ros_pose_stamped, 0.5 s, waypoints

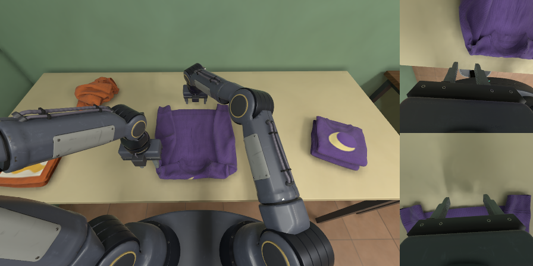R 703 19 38, 31 0 -95, 0 -100 0, 80. L 306 169 137, 1 0 -100, 0 -100 0, 40. Base. Head 0 54. Camera 46 1 679, 58 0 -81, 0 -100 0
right_pose: {position: {x: 0.7025, y: 0.0192, z: 0.0377}, orientation: {x: 0.987, y: 0.000, z: 0.159, w: 0.000}}
right_gripper: {position: 0.0803}
left_pose: {position: {x: 0.3060, y: 0.1690, z: 0.1367}, orientation: {x: 1.000, y: 0.002, z: 0.003, w: 0.001}}
left_gripper: {position: 0.0396}
base: {forward: 0.0000, left: 0.0000, turn_left: 0.000}
head: {pan: -0.002, tilt: 0.948}

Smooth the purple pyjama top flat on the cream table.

right_pose: {position: {x: 0.6641, y: 0.0188, z: 0.0228}, orientation: {x: 0.987, y: 0.000, z: 0.158, w: 0.000}}
right_gripper: {position: 0.0309}
left_pose: {position: {x: 0.3062, y: 0.1691, z: 0.1367}, orientation: {x: 1.000, y: 0.002, z: 0.003, w: 0.001}}
base: {forward: 0.0000, left: -0.0001, turn_left: 0.000}
